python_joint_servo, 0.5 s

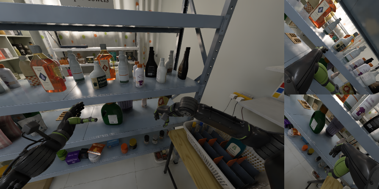R joints 68 54 -62 117 58 -70 36, 502 -169 1019, 9 3 -100, 91 41 9, 47, tips 15 16 124, 24 78 125, 6 78 125, -10 41 65, -22 39 60. L joints 15 55 -18 136 2 -43 143, 498 193 1145, 64 -77 -1, -77 -64 -2, 96, tips 15 35 108, 21 -128 109, 4 -129 110, -12 -129 106, -30 -124 85. Torso joints 441. Base. Head -7 30. Camera 112 -11 1436, 86 -10 -50, -12 -99 0
right.servo_j([1.184, 0.936, -1.076, 2.040, 1.014, -1.223, 0.629])
right.gripper.move(0.047)
right.move_thumb(0.015, 0.016, 0.124)
right.move_index(0.024, 0.078, 0.125)
right.move_middle(0.006, 0.078, 0.125)
right.move_ring(-0.010, 0.041, 0.065)
right.move_little(-0.022, 0.039, 0.060)
left.servo_j([0.257, 0.960, -0.314, 2.375, 0.038, -0.759, 2.504])
left.gripper.move(0.096)
left.move_thumb(0.015, 0.035, 0.108)
left.move_index(0.021, -0.128, 0.109)
left.move_middle(0.004, -0.129, 0.110)
left.move_ring(-0.012, -0.129, 0.106)
left.move_little(-0.030, -0.124, 0.085)
torso.move(0.441)
base.move(0.000, 0.000, 0.000)
head.move(-0.121, 0.520)

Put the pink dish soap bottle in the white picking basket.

right.servo_j([1.184, 0.936, -1.076, 2.040, 1.014, -1.224, 0.629])
right.move_thumb(0.015, 0.015, 0.124)
right.move_index(0.024, 0.077, 0.125)
right.move_little(-0.021, 0.038, 0.059)
left.servo_j([0.320, 1.065, -0.151, 2.322, 0.114, -0.954, 2.550])
left.move_index(0.021, -0.128, 0.108)
left.move_middle(0.004, -0.129, 0.109)
left.move_little(-0.030, -0.123, 0.085)
